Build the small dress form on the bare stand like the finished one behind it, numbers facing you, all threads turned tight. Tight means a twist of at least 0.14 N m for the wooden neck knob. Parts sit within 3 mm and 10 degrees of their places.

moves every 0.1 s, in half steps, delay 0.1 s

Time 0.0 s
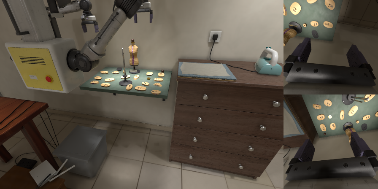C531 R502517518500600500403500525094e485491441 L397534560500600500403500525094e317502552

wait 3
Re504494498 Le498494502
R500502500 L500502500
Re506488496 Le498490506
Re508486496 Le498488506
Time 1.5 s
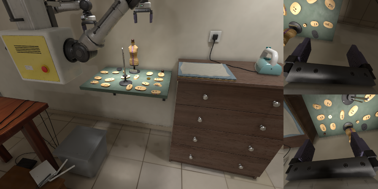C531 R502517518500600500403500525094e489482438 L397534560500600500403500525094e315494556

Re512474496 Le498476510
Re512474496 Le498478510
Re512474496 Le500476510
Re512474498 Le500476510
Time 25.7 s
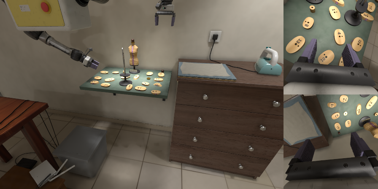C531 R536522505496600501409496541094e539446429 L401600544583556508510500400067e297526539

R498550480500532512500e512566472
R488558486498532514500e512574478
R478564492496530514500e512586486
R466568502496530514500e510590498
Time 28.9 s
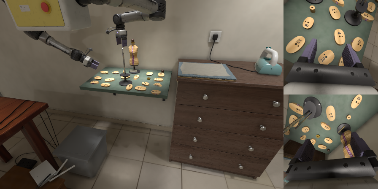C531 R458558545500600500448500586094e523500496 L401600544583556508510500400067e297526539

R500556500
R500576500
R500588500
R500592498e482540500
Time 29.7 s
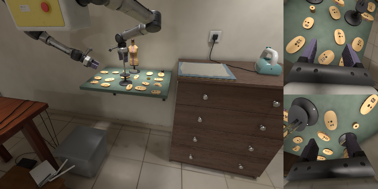C531 R458593545500600500448500586071e517515496 L401600544583556508510500400067e297526539

R500580500e474538498
R500566500
R500550500
R500534498
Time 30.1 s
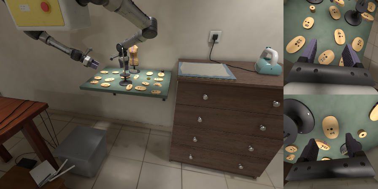C531 R458609545500600500448500586071e511523495 L401600544583556508510500400067e297526539

R500520500
hold
hold
hold
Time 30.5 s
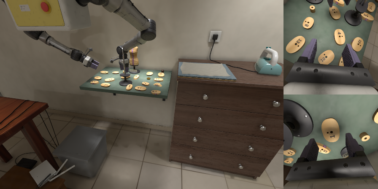C531 R458613545500600500448500586071e509526495 L401600544583556508510500400067e297526539

hold
R504524502
R508548504500502500495
R506562502
R502560502e472526504
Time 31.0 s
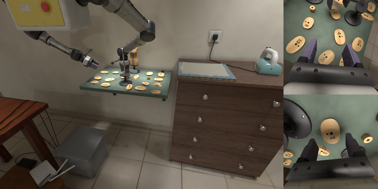C531 R459618545500600500449500586071e507529495 L402600544583556508510500400067e297526539

R502546500
R502528500
R500514500
hold
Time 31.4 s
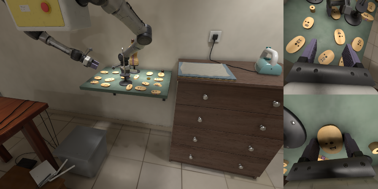C531 R460628545500600500449500586066e502533495 L401600544583556508510500400067e297526539

hold
R502500500500500500494
hold
hold
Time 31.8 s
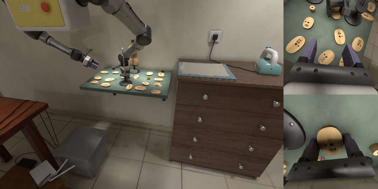C531 R459629545500600500449500586066e502534495 L401600544583556508510500400067e297526539

hold
hold
R500500500500500500494
hold
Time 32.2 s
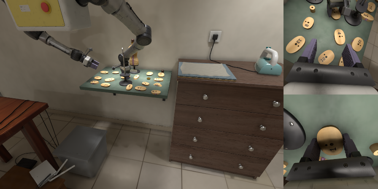C531 R460629545500600500449500586060e502534495 L401600544583556508510500400067e297526539

R500500500500500500494
hold
hold
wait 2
R500478500
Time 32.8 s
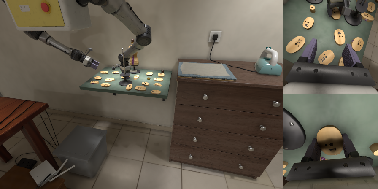C531 R460629545500600500449500586055e502534495 L401600544583556508510500400067e297526539

R502458504
R512456522
R522468538
R522480540
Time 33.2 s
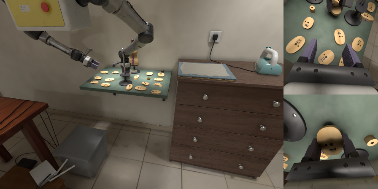C531 R461622548500600500449500586055e505531496 L402600544583556508510500400067e297526539

R518492532500494498500
R510500518502456498500e494486516
R502502506502418500500e498480518
R500500500500400500500
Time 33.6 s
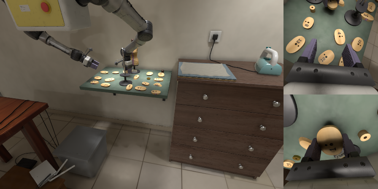C531 R464620554500600500431500572055e504528499 L401600544583556508510500400067e297526539

R500498498498396500500
R500500498498396500500
R500500502500398500500e498482516
R500500500500396500500
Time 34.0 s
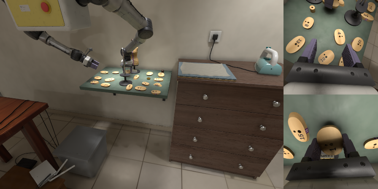C531 R464620554500600500400500504055e504525501 L401600544583556508510500400067e297526539

R500498500500396500500
R500500498500396500500e496484512
R500500500500396500500
R500500502500396500500
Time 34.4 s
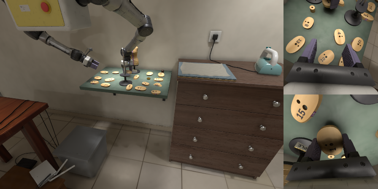C531 R464620554500600500427500432055e503521505 L401600544583556508510500400067e297526539

R500504502500402500500
R500522500500440500500e486504510
R500540500500480500500
R500542498
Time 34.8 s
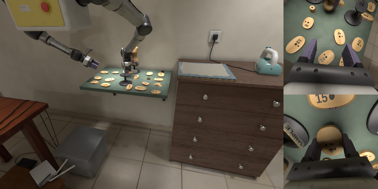C531 R465623554500600500474500403055e501520507 L402600544583556508510500400067e297526539

R498532498
R500518500
hold
hold
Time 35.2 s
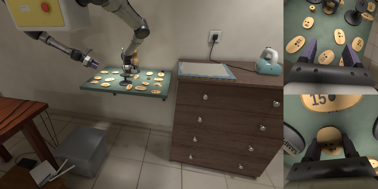C531 R464629554500600500474500403055e497525506 L401600544583556508510500400067e297526539

hold
R500500500500498500510
hold
hold
hold
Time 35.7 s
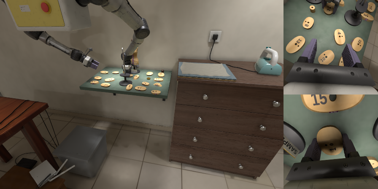C531 R464629554500600500475500403056e497525506 L401600544583556508510500400067e297526539

hold
hold
R500498500
R500480500
R500462500
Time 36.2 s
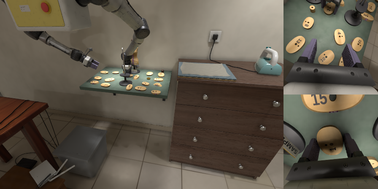C531 R464629554500600500475500403065e497525506 L401600544583556508510500400067e297526539

R502454502
R502458500
R500474500
hold
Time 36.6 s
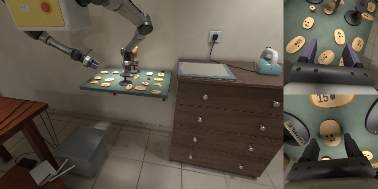C531 R465619554500600500475500403065e503519506 L401600544583556508510500400067e297526539

hold
hold
R500500500500542500500e498500500
R500500500500584500500
R500500500500598500500
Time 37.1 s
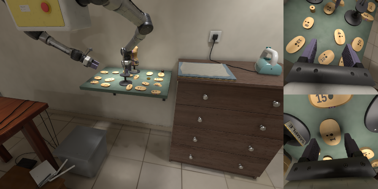C531 R465619554500600500463500407065e503518506 L401600544583556508510500400067e297526539

R500502498500600500500
R500500500500600500500e504512490
R500500500500600500500
R500500500500600500500
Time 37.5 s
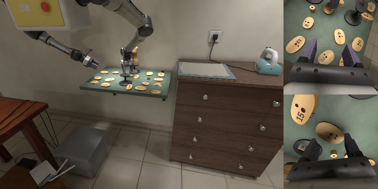C531 R464619554500600500410500457065e504522504 L401600544583556508510500400067e297526539

R500500498500600500500e502512488
R500500500500598500500
R500500502500598500500
R500502500500600500500e502514488
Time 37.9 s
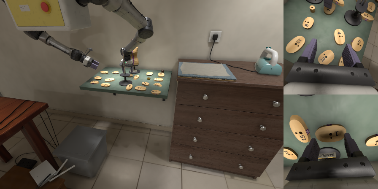C531 R464619554500600500404500530065e504524501 L401600544583556508510500400067e297526539

R500500498500600500500
R500498500500598500500
R500500500500592502505e500514486
R498496498498562506500
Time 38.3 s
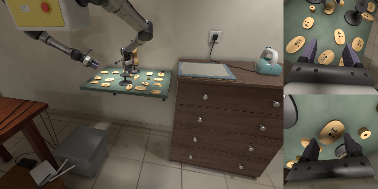C531 R464619554500600500450500587065e504528498 L402600544583556508510500400067e297526539

R496486496496528514500
R482474490496512522500
R468464482494510526500
R462462478494512530500
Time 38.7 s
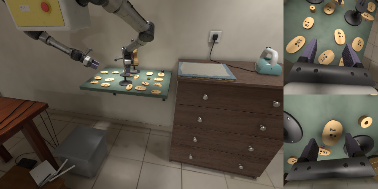C531 R463616553490599498479500598070e507529495 L402600544583556508510500400067e297526539

R466466478494514532500
R480480478496516530500
R492494484498518528500
R498502490498520528500
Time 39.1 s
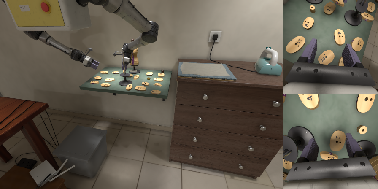C531 R456609548468595497489500599070e512529489 L401600544583556508510500400067e297526539

R502504496498518530500
R506504502500518530500
R508502508500518530500
R514500514502518530500
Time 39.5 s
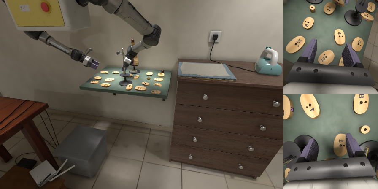C531 R456610547448585502504500600070e514533482 L401600544583556508510500400067e297526539

R518498520504520528500
R526498520504520526500e498514482
R528500520504518526500
R524506518506514524500
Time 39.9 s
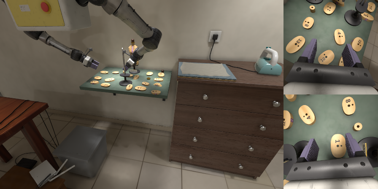C531 R460609551432572512518500598070e514536477 L401600544583556508510500400067e297526539

R516512514506508520500
R508514508504504514500
R504512504502502510500
R502506502
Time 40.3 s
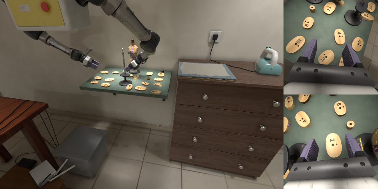C531 R464611554423561520525500597070e510541475 L401600544583556508510500400067e297526539

hold
hold
R494520502
R488540502500500500495
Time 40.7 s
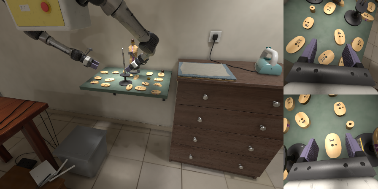C531 R464612554422559521526500597070e509542475 L401600544583556508510500400067e297526539

R488550500
R496550500
R502538500
R500524500
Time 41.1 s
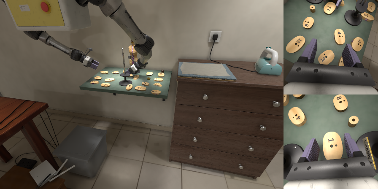C531 R463622554422559521526500597065e501547479 L401600544583556508510500400067e297526539

R500512500
hold
hold
R502500500500500500494
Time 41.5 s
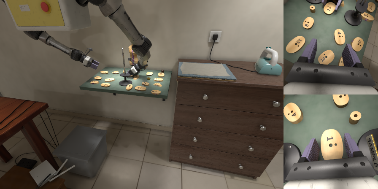C531 R463625554422559521526500597065e498548480 L401600544583556508510500400067e297526539

hold
hold
R500500500500500500494
R500500500500500500494
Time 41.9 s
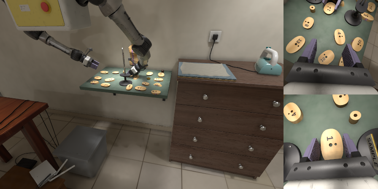C531 R463625554422559521526500597057e498548480 L401600544583556508510500400067e297526539

R500500500500500500494
hold
R500500500500500500494
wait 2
R500474500
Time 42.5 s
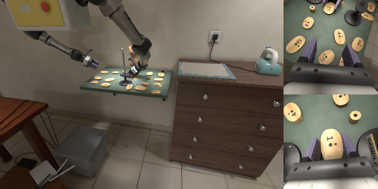C531 R463625554422559521526500597055e498548480 L401600544583556508510500400067e297526539

R500446498
R504422492e570464468
R504406486
R504394480
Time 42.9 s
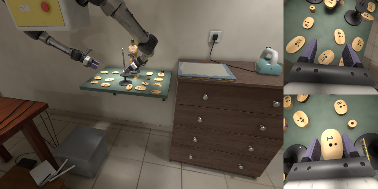C531 R463613553422559521526500597055e507544476 L401600544583556508510500400067e297526539

R506392476
R510394476
R514394476
R514396476e552440472
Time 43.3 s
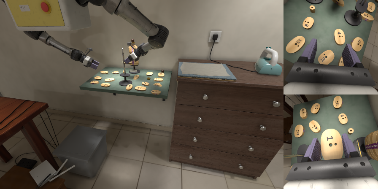C531 R465589548422559521526500597055e522532467 L401600544583556508510500400067e297526539

R516396474
R516396474
R512398472
R506398466
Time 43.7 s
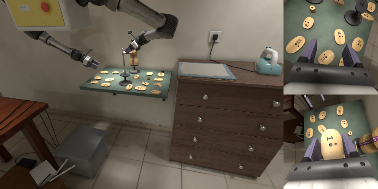C531 R468567542422559521526500597055e533519460 L401600544583556508510500400067e297526539

R498404456
R484426438
R472450424
R468482424
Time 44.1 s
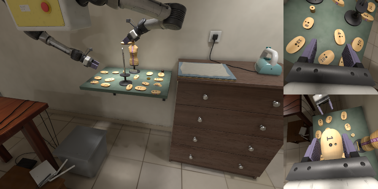C531 R466548531422559521526500597055e539508451 L402600544583556508510500400067e297526539

R472504436
R480516456
R488518476
R494512490
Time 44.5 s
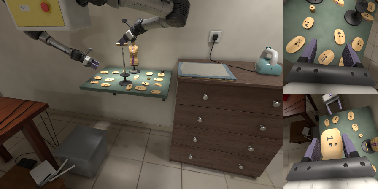C531 R461549519422559521526500597055e541503443 L401600544583556508510500400067e297526539

hold
hold
hold
R502504500
R502508500
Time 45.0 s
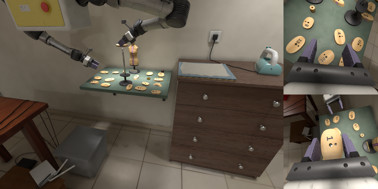C531 R460550518422559521526500597055e541504442 L401600544583556508510500400067e297526539

R502514500500502500500
R500516500
R500518500
R500518500
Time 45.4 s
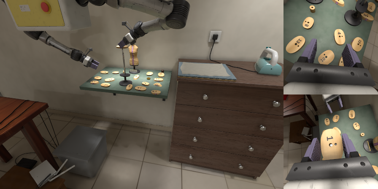C531 R460553518422559521526500596055e541505442 L401600544583556508510500400067e297526539

R500518500
R500516500e500500506
R500510500
hold
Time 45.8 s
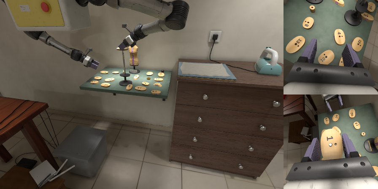C531 R461557518422559521526500596055e540506443 L401600544583556508510500400067e297526539

hold
hold
R500522500
R500548500
R500570500
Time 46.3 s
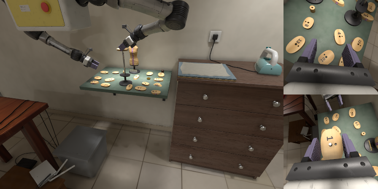C531 R461558518422559521526500596055e540507443 L402600544583556508510500400067e297526539

R502584500
R500596500
R500602500500500498500
R500602500
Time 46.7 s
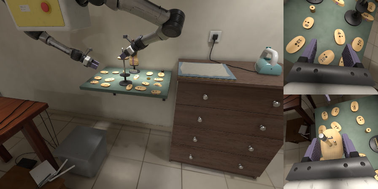C531 R460576518421558521526500597055e536516445 L401600544583556508510500400067e297526539

R500598500
R500586500
R502572500
R502552500
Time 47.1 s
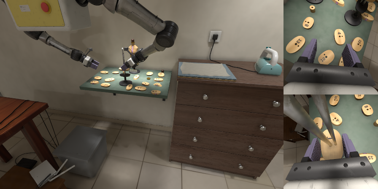C531 R460597518422559521526500597055e530528446 L401600544583556508510500400067e297526539

R500536500500500500510
R500518500
R500504500
hold
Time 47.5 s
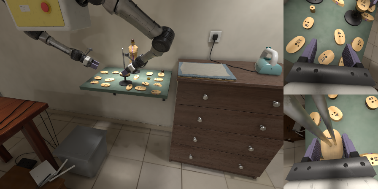C531 R460606518422558521526500597055e526533447 L401600544583556508510500400067e297526539

hold
hold
hold
hold
R522490496
